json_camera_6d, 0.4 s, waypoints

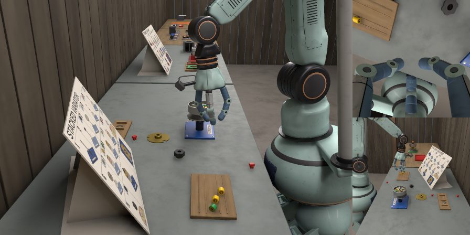R 110 0 970, 14 94 30, 19 -32 93, 28, tips 0 -22 147, 19 11 147, -19 11 147. Base. Camera 512, 0 -93 -37
{"arm": {"position": [0.110, 0.000, 0.970], "rotation": [-0.971, 0.077, 0.226, 0.190, -0.323, 0.927], "gripper": 0.028, "thumb": [0.000, -0.022, 0.147], "index": [0.019, 0.011, 0.147], "middle": [-0.019, 0.011, 0.147]}, "base": [0.000, 0.000, 0.000]}

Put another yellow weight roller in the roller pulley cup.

{"arm": {"position": [0.109, 0.068, 0.875], "rotation": [-0.961, 0.135, -0.240, -0.271, -0.326, 0.906], "gripper": 0.027, "thumb": [0.000, -0.022, 0.147], "index": [0.019, 0.011, 0.147], "middle": [-0.018, 0.011, 0.147]}, "base": [0.000, 0.000, 0.000]}
